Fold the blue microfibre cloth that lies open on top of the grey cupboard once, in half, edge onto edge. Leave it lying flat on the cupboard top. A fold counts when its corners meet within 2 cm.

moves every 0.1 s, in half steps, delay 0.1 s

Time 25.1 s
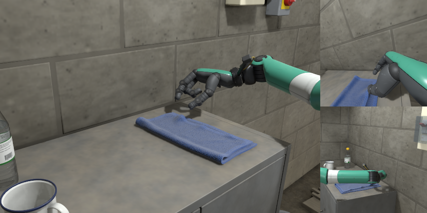C520 R521585489434564461435477572024t521527653i522589655m508554593

R536446498519514479500
R540450492519514481500
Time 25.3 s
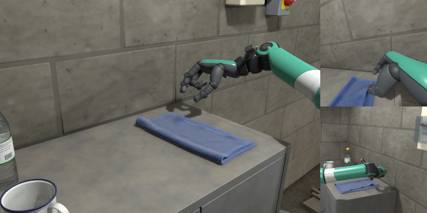C520 R525579489438572469437477574024t521527653i522589655m508554593

R545458487517512481500
R547468485517510481500
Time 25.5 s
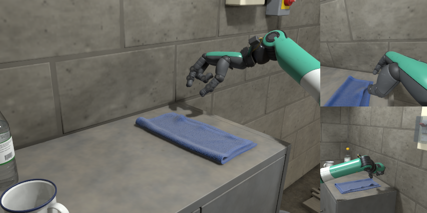C520 R530574488442579478439476576024t521527653i522589655m508554593

R543480484513508483500
R537488486507506488500
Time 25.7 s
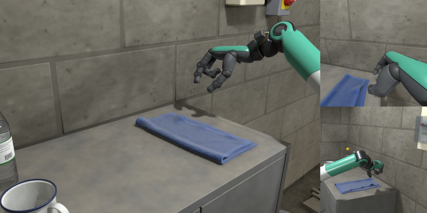C520 R535571487447584486441476577024t521527653i522589655m508554593

R522494493504502494500
hold
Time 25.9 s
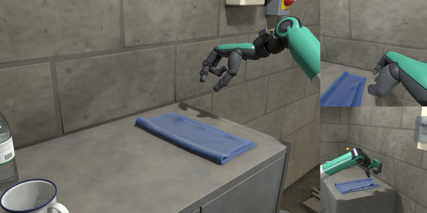C520 R539570486450586489442476578024t521527653i522589655m508554593

hold
hold
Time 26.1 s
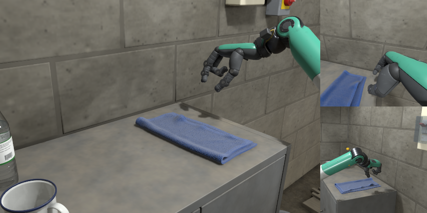C520 R540570486450586489442476578024t521527653i522589655m508554593

R492500502498506498500t500504500i500498500
R486500503496514496500t500505500i500496500
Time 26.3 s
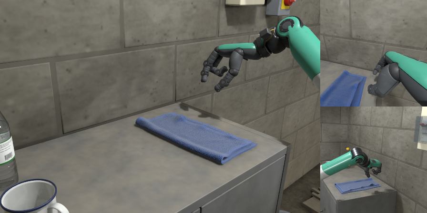C520 R539570486450586489442477578024t521528653i522589655m508554593

R480500503494522494500i500496500
R476502503492526494500t500501500i499500500
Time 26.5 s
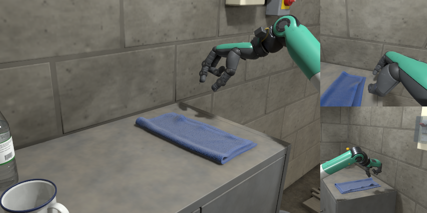C520 R538570486451587490447479582019t521531653i523587655m508554593

R470504504490528493500t500505499i500495499m500500499
R470506506489530491500t500501500i500498500m501500500
